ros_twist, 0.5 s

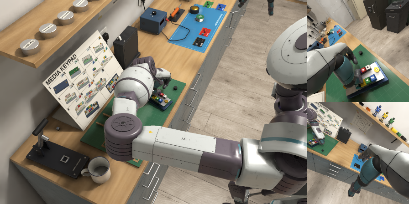R 326 -561 405, 0 0 -100, 100 -9 0, 119, tips 21 -14 152, 30 130 154, 6 130 155. L 632 -184 53, 1 6 -100, 22 97 6, 10, tips 24 -36 133, 26 -80 135, 9 -54 93. Camera 262 696 1097, 27 -58 -77, -90 -43 1

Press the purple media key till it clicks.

right_twist: {linear: {x: 0.000, y: 0.000, z: 0.000}, angular: {x: 0.00, y: 0.00, z: 0.00}}
right_gripper: {position: 0.119}
right_thumb: {thumb_x: 0.000, thumb_y: 0.000, thumb_z: 0.000}
right_index: {index_x: 0.000, index_y: 0.000, index_z: 0.000}
right_middle: {middle_x: 0.000, middle_y: 0.000, middle_z: 0.000}
left_twist: {linear: {x: -0.001, y: -0.001, z: -0.034}, angular: {x: 0.00, y: 0.00, z: 0.00}}
left_gripper: {position: 0.011}
left_thumb: {thumb_x: 0.000, thumb_y: 0.000, thumb_z: 0.000}
left_index: {index_x: 0.000, index_y: 0.000, index_z: 0.000}
left_middle: {middle_x: 0.000, middle_y: 0.000, middle_z: 0.000}
